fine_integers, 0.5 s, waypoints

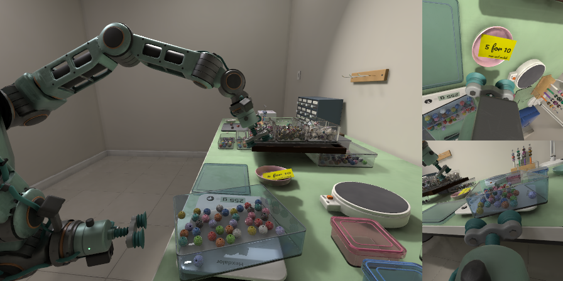R 548 7 35, 94 35 0, 35 -94 -1, 40. L 782 290 121, 44 -6 -89, 89 -11 45, 40. Camera 712 -272 281, -13 96 -26, 99 12 -2
54845,653,3547,-20298,-3593,-20222,4000,78210,28956,12141,20673,18292,4271,4000

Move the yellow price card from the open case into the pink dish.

54893,652,3510,-20307,-3586,-20213,4000,77862,28973,12632,20766,18350,4266,4000
